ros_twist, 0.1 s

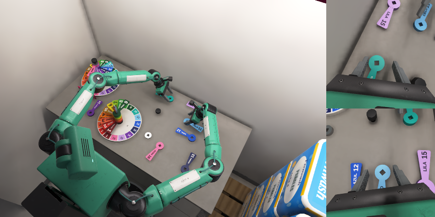R 723 -140 54, -11 53 -84, 98 22 1, 64. L 805 64 51, 15 -52 -84, -96 -28 0, 64. Base. Camera 14 -452 1371, 43 31 -84, 58 -82 -1

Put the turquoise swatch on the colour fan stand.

right_twist: {linear: {x: 0.000, y: 0.000, z: 0.000}, angular: {x: 0.00, y: 0.00, z: 0.00}}
right_gripper: {position: 0.064}
left_twist: {linear: {x: 0.008, y: 0.003, z: -0.004}, angular: {x: -0.05, y: 0.01, z: 0.03}}
left_gripper: {position: 0.064}
cmd_vel: {linear: {x: 0.000, y: 0.000}, angular: {z: 0.00}}
